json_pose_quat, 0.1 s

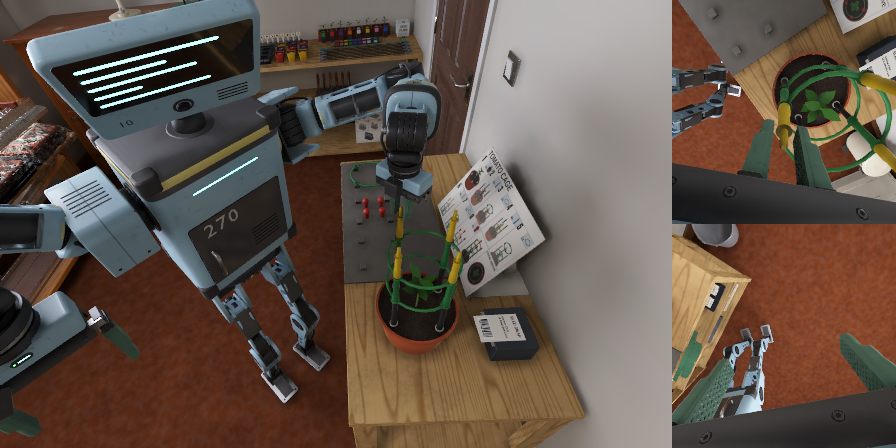R 374 -376 558, 3 0 -100, 0 -100 0, 110. L 406 234 412, 0 0 -100, 100 1 0, 22. Base. Camera 730 -242 973, -53 45 -72, 71 70 -9
{"right": {"position": [0.374, -0.376, 0.558], "rotation": [0.000, -1.000, 0.000, -0.016], "gripper": 0.110}, "left": {"position": [0.406, 0.234, 0.412], "rotation": [0.003, -0.705, -0.710, 0.001], "gripper": 0.022}, "base": [0.000, 0.000, 0.000]}

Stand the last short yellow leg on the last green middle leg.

{"left": {"rotation": [0.002, -0.704, -0.710, 0.001]}}
